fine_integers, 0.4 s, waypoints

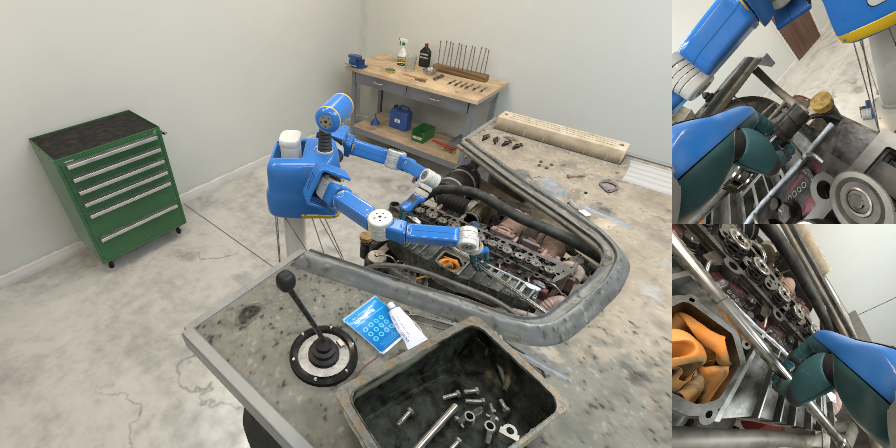R 702 -513 35, 11 -13 -99, 75 66 0, 0, tips 16 41 121, 21 49 124, 2 48 123. L 442 -217 36, -1 0 -100, 75 66 -1, 0, tips 15 -51 119, 22 -54 124, 3 -49 122. Base. Camera 196 -1686 1137, -4 79 -61, 100 5 0
70227,-51278,3545,12386,27169,-1050,0,1551,4057,12124,2082,4905,12409,232,4781,12281,44241,-21713,3602,-12990,-28525,108,0,1467,-5093,11913,2182,-5428,12380,344,-4928,12184,0,0,0

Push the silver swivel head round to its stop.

69889,-50953,5026,12358,27116,-1049,0,2051,7357,10324,1782,2405,11009,532,3881,11781,44017,-21540,3707,-13003,-28554,115,0,1467,-4293,12413,2082,-5328,12480,444,-5028,12484,-2,8,-1
